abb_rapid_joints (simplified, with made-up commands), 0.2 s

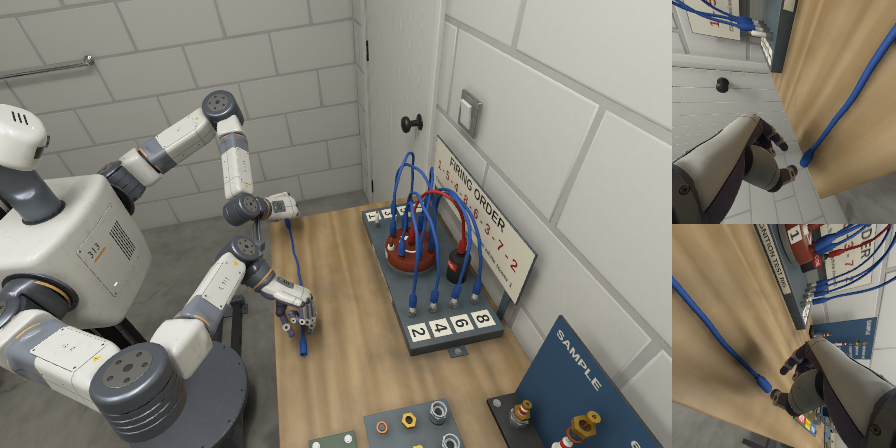R joints 98 28 -105 113 50 -98 70, 545 -145 874, 4 -54 -84, 100 7 0, 14, tips 15 26 124, 15 67 125, 6 43 74, -10 40 66, -22 39 60. L joints 110 35 -122 122 58 -106 83, 483 261 875, -15 66 -74, -97 -22 -1, 14, tips 15 -26 124, 15 -67 126, 7 -43 74, -10 -41 66, -22 -39 60. Torso joints 578. Base. Camera 682 -582 1580, -4 74 -67, 99 -3 -10
T_ROB_R: MoveAbsJ [98.4,28.1,-105.2,112.5,49.8,-98.4,69.6], v10, fine, tool0;
T_ROB_R: g_MoveTo 13.8;
T_ROB_R: Set_thumb [15.4,26.4,124.0];
T_ROB_R: Set_index [15.3,67.0,125.4];
T_ROB_R: Set_middle [6.1,43.3,74.1];
T_ROB_R: Set_ring [-10.0,39.9,65.7];
T_ROB_R: Set_little [-21.5,38.9,59.7];
T_ROB_L: MoveAbsJ [109.8,34.5,-122.1,121.7,58.3,-105.9,83.4], v10, fine, tool0;
T_ROB_L: g_MoveTo 13.6;
T_ROB_L: Set_thumb [15.4,-26.5,124.2];
T_ROB_L: Set_index [15.2,-66.9,125.6];
T_ROB_L: Set_middle [6.6,-43.2,74.2];
T_ROB_L: Set_ring [-10.1,-40.7,65.6];
T_ROB_L: Set_little [-21.5,-39.2,59.6];
Set_torso [577.6];
Set_base [0.0,0.0,0.0];

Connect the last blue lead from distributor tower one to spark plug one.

T_ROB_R: MoveAbsJ [98.0,27.8,-105.5,112.4,49.2,-98.6,70.0], v30, fine, tool0;
T_ROB_R: g_MoveTo 13.9;
T_ROB_R: Set_thumb [15.4,26.2,124.0];
T_ROB_R: Set_index [14.4,66.6,124.6];
T_ROB_R: Set_middle [5.7,43.7,73.9];
T_ROB_R: Set_ring [-10.3,40.1,65.2];
T_ROB_R: Set_little [-21.3,39.0,59.6];
T_ROB_L: MoveAbsJ [109.2,34.1,-122.3,121.4,58.1,-105.9,83.4], v30, fine, tool0;
T_ROB_L: g_MoveTo 13.4;
T_ROB_L: Set_thumb [15.3,-26.6,124.2];
T_ROB_L: Set_index [15.1,-67.3,125.6];
T_ROB_L: Set_ring [-10.2,-40.7,65.4];
T_ROB_L: Set_little [-21.1,-39.4,59.2];
Set_base [0.1,0.0,0.0];
